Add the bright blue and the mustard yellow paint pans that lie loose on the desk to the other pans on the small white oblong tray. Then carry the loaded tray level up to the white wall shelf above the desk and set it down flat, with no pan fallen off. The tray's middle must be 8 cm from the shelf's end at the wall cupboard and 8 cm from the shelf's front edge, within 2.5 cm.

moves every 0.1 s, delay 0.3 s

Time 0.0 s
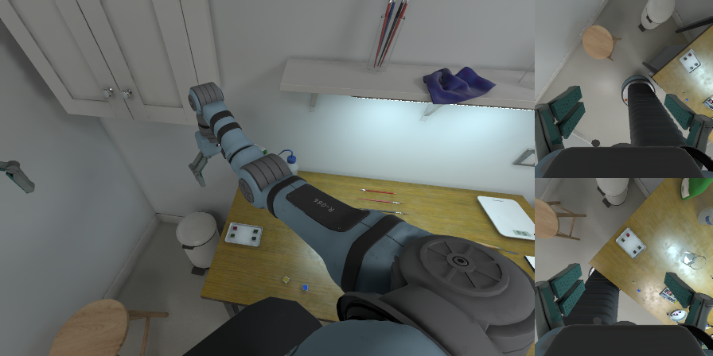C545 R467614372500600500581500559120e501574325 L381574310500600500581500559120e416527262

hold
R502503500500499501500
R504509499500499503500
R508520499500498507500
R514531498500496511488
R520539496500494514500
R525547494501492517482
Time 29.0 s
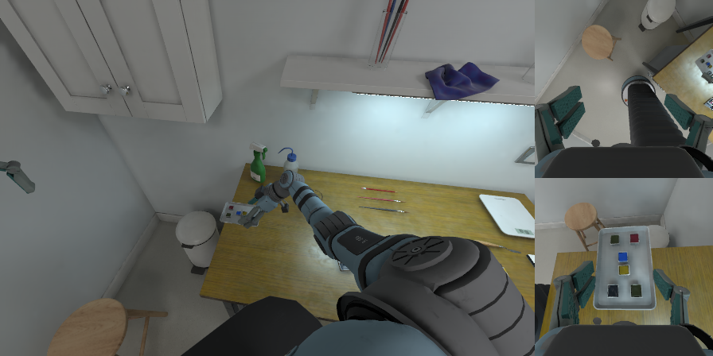C545 R483666375436577505519509598092e541609316 L381574310500600500581500559120e416528262

R501454509500510501500
R500450510499510501500
R500447511499511501500
R500447512500511501500
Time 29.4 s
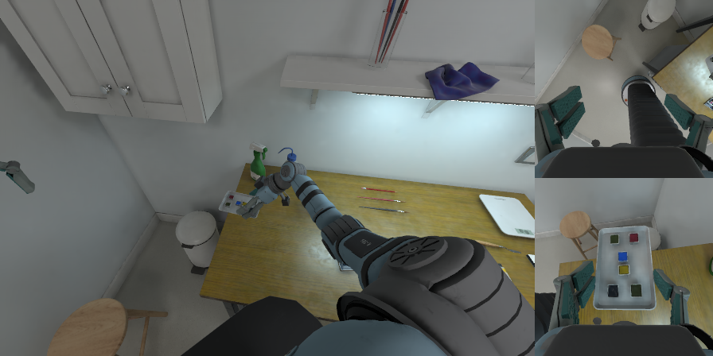C545 R484654377437577512529508595092e545609315 L381574310500600500581500559120e415528262

R499448512500511501500
R499447512500511500500
R499446512500510500500
R499446513500511500500
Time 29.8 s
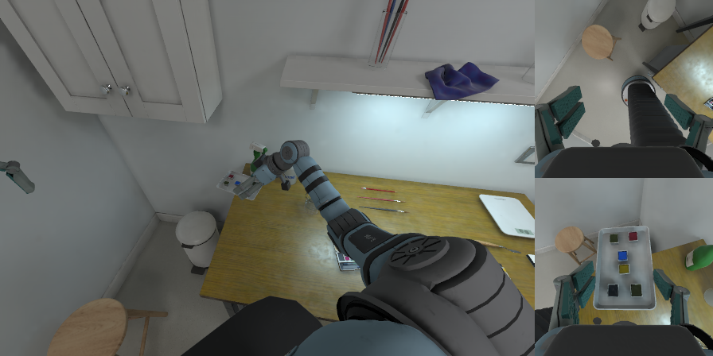C545 R484633382439576522544509590092e548606319 L381574310500600500581500559120e415528262

R499448513500511500500
R500446514500511500500
R501447514500511501500
R503447515501512501500
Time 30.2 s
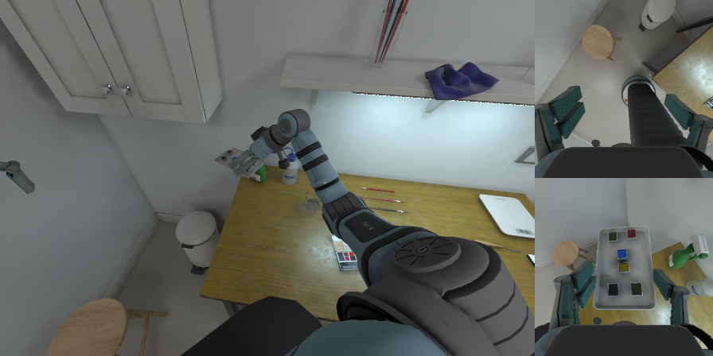C545 R484608387444576532559509580092e542597327 L381574310500600500581500559120e415528262

R504448516501513500500
R506449517501514500500
R509449518501515500500
R512451519501515500500
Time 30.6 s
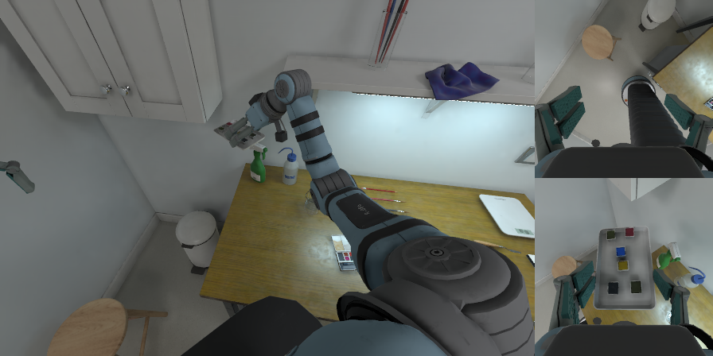C545 R485589392449576540570510571092e536588333 L381574310500600500581500559120e416528262

R516453521501517500500
R520457522501518500500
R525462523501518500500
R530467524502519499500
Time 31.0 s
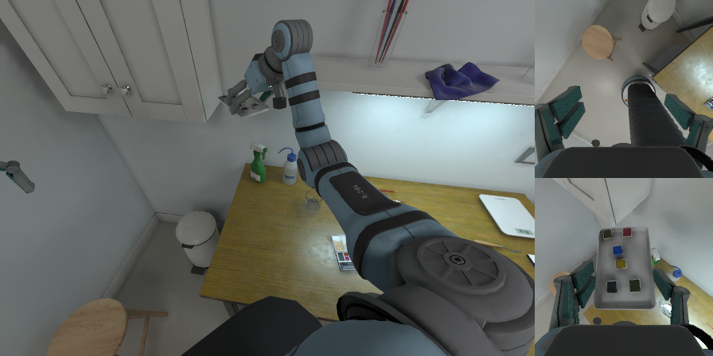C545 R489566401459576550584510553092e527567339 L381574310500600500581500559120e416528262

R535475525502519499500
R538482525502519499500
R541490525502519500500
R545496525502519500500
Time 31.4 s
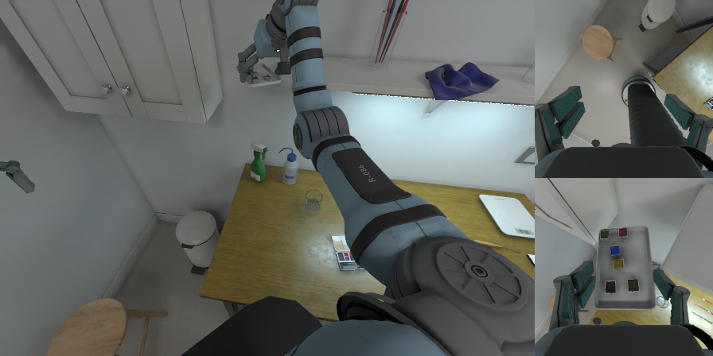C545 R500552411474577559595510530092e526552340 L381574310500600500581500559120e416528262

R543502522501517499500
R539504519501515499500
R533505515501512499500
R527505511501510499500
